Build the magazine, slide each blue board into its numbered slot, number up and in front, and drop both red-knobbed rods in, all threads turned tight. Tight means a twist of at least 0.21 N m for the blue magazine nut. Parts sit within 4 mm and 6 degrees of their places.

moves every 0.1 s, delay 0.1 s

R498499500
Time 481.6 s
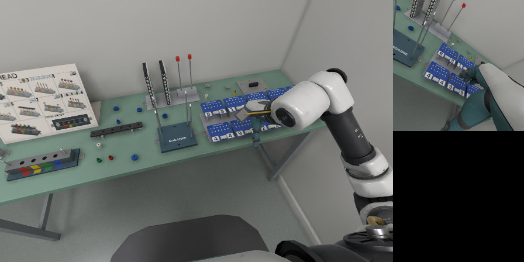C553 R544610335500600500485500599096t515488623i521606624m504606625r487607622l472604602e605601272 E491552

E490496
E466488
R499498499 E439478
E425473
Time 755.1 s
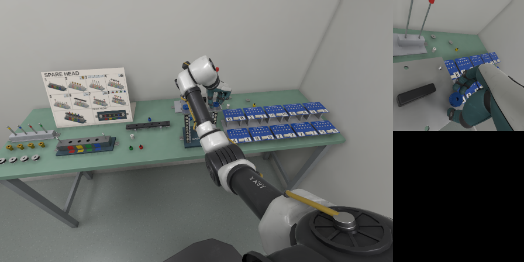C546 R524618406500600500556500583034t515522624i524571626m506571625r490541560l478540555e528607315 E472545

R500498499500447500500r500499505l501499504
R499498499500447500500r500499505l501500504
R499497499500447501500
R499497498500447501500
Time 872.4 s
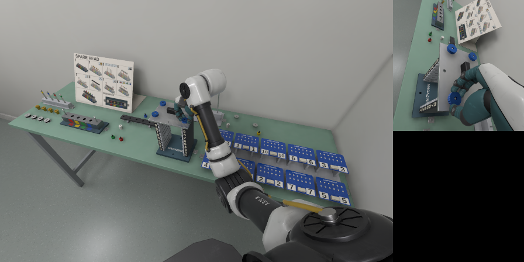C546 R492618380500600500431500572018t513529624i525562625m507563625r490542556l478541551e528618304 E472545

R500498498500509500500
hold
R499498499500502500500
Rt511534484i495480492
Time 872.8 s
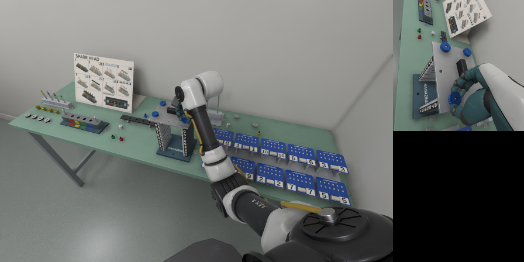C546 R492618380499600500438500579018t513530624i526562625m507563625r489543556l478541551e527618303 E472545

hold
hold
R499498498500504500500
R499498498500508500500
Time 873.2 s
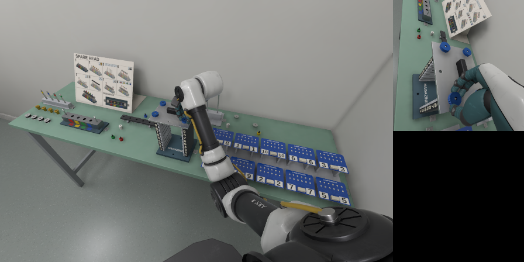C546 R492618380499600500439500579018t513529624i525563625m507563625r489543556l478541551e526618303 E472545

R499498498500513500500t511535484
R499498498500515499500
R499498498500515499500
R500498499500512499500
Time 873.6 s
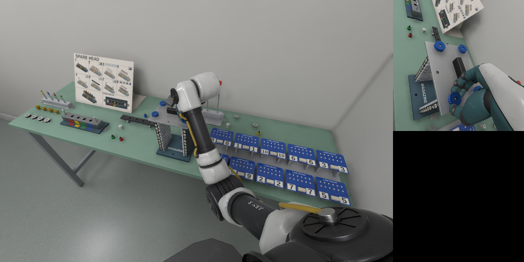C546 R492618380500600499453500588018t517529624i525562625m507563625r489543556l478541551e521619300 E472545

R500498499501507500500
hold
hold
hold
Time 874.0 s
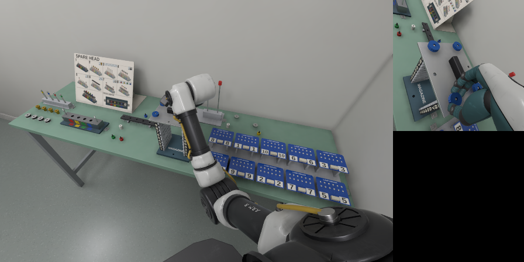C545 R492618380500600500460500592018t517529624i525562625m507563625r489543556l478541551e520619299 E472545

hold
R500498499500507500500
R500498499500514500500
R500498499500517500500
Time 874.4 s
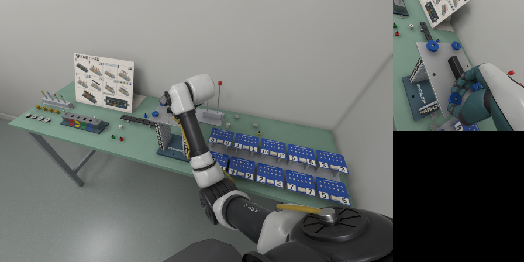C545 R492618380499600500467500595018t517529624i525562625m507563625r489543556l478541551e518619299 E472545

R500498499500516500500
R500498499500511500500
hold
hold
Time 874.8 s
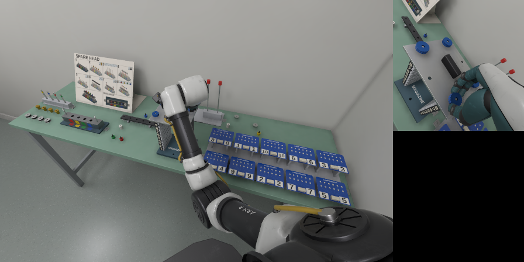C545 R492618381499600500481500598019t516529624i525562625m507563625r489543556l478541551e514619297 E472545

R501498499500505500500
R500498499500510500500
R500498499500513499500
R500498498500512499500
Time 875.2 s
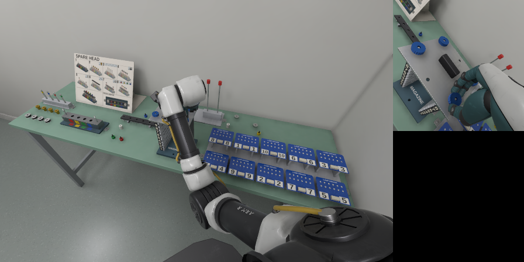C545 R492618381499600500491500600019t515529624i525562625m507563625r489543556l478541551e512618296 E472545

R500498498500508500500
hold
hold
R499499499500499500500t508527490i496485495m499487495
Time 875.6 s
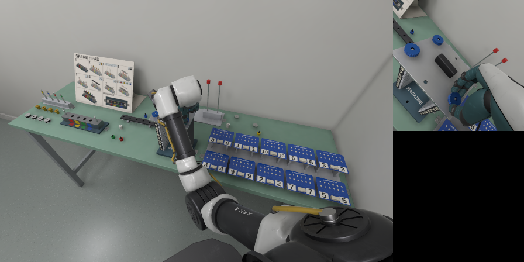C546 R492618380499600500498500600019t514529624i525562625m507563625r489543556l478541551e511618296 E472545

R499499499500497500500t503510498i499495499m500496499
R499499498500495500500t500499500i500501500m500501500
R499499498500494499500t500497500i501503500m500503500
R499499498500486499500t500496500i500505500m500505500
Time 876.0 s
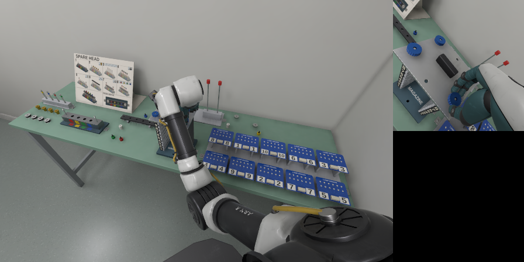C545 R492618380500600500492500600023t514526624i525564626m507565625r489543556l478541551e511618296 E472545

R499499498500476500500t501494500i499507500m500507500r500499502l500499502
R500499499500464500500t501496500r500498506l501498506
R500498499500456501500t501498500i499503500m499503500r500499504
R500498498500458501500m499500500r500499503l500499502
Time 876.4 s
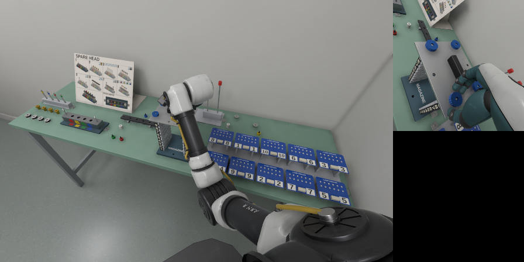C545 R492619381500600500450501586034t515522624i524571626m507572625r490541561l479539556e523619301 E472545

R500497498500467501500t500501500r500500502l500500502
R499497498500481501500
Rr500500502
Rm501501500r500500502l501500502
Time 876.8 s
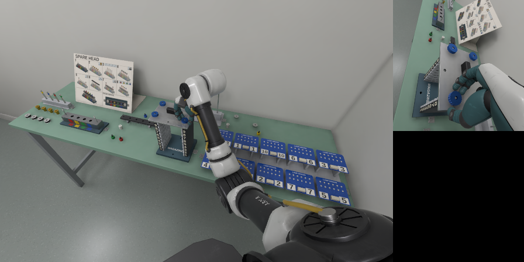C546 R492618380499600499426500567033t515523624i524571626m506570625r490541563l478539558e530617305 E472545

Rm501502500r500500502
Rr500500502
Rt500504500i500494499m500496500
Ri500494500r500499501
R500499499500501499500t500504500
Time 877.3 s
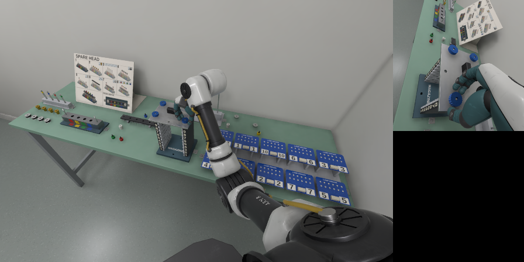C546 R492618380499600499426500567029t515524624i524568625m507569625r490541565l479539560e531617306 E472545

R499498499t500503500i500496500m500495500
R499498498501501500500t500503500i500499500
R499498498501501500500t500499500i500499500m499500500
Rt501514496i499493498m499495497r500500499l500500499
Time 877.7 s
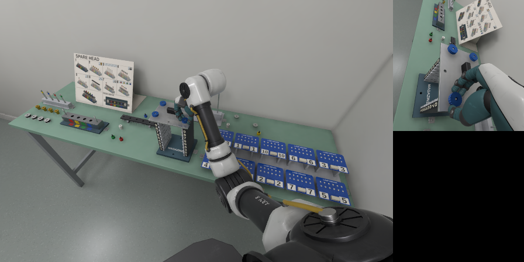C546 R492619380500600500427500568024t515526624i524565626m507565626r490540566l479539560e530617305 E472545

R499498498500501500500t503526491i498486496m499489495r500500497l500500497
R499498499500504500500t503526491m500488495l501500497
R499497499500508500500i498487496r500500497
R499498499500513500500m500488496r500500497l501501498
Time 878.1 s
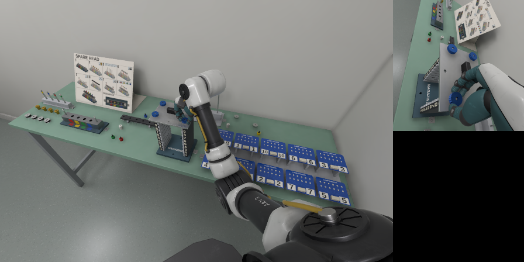C546 R492619380500600500429500571020t515529624i524563625m506564624r490540563l479539557e529618304 E472545

R499498499500519500500l501500498
R500498499500520500500r500500497l500500498
R500498499500517499500t506528489i497487495m499486494r500501497l500500498
R500498499500512499500t508532487i496485494m499484492l500500498
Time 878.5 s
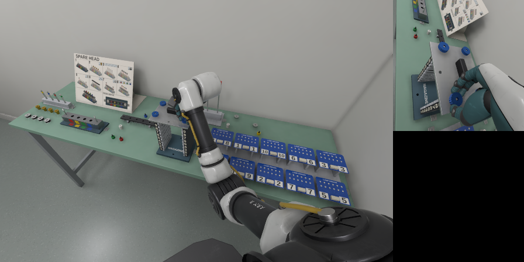C545 R492619380499600500448500585019t511529623i525562625m506565625r490540560l479539555e523619301 E472545

Rt509535485i496483494m499482492r500501498l500501498
Rt511535485r500501498l500501498
hold
Ri497483493m500483492r500501499l500501499
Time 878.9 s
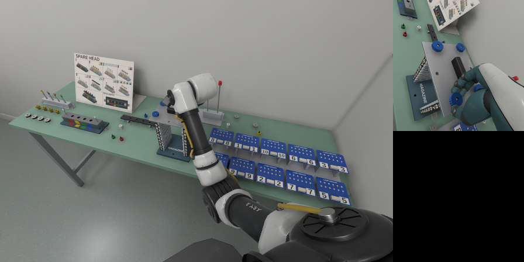C545 R492619380500600500454500589019t511530624i524562625m506564625r490541557l478541552e521619300 E472545

R500498499501501500500
R500498499500506500500
R500498499500511500500t511535484r500501499
R500498499500514500500
R500498498500514500500
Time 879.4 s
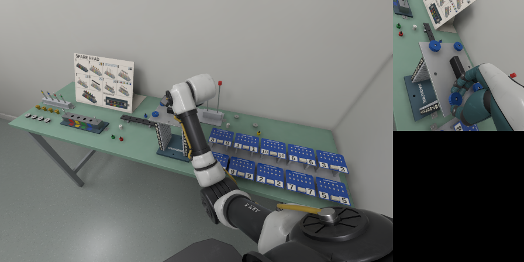C546 R492619380500600500463500593018t511530623i525562625m507564625r490542556l478541551e518619299 E472545

R499498498500510499500t513535484
hold
Rt515534484i495482492r499501500
hold
